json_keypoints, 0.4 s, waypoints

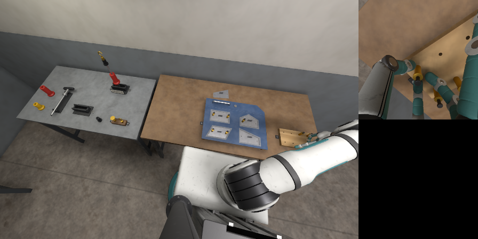R 434 -568 45, 1 0 -100, 100 5 1, 25, tips 0 -20 146, 113 -37 129, 12 16 146, -13 16 146, -113 -37 129. Base. Camera 3 196 923, 43 10 -90, 22 -98 0
{"arm": {"points": [433.4, -568.3, 165.1, 411.6, -569.4, 45.0, 456.5, -567.3, 45.3], "thumb": [0.0, -20.5, 146.3], "index": [113.0, -36.9, 129.0], "middle": [12.0, 16.4, 146.3], "ring": [-12.5, 16.5, 146.3], "little": [-112.5, -36.6, 129.4]}, "base": [0.0, 0.0, 0.000]}

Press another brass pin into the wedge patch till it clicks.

{"arm": {"points": [434.4, -567.5, 163.4, 414.6, -568.5, 43.4, 453.4, -567.0, 43.3], "thumb": [0.0, -16.5, 146.3], "index": [113.2, -37.1, 128.7], "middle": [9.0, 13.4, 146.3], "ring": [-9.5, 13.5, 146.3], "little": [-112.0, -36.7, 130.2]}, "base": [0.0, 0.2, 0.000]}
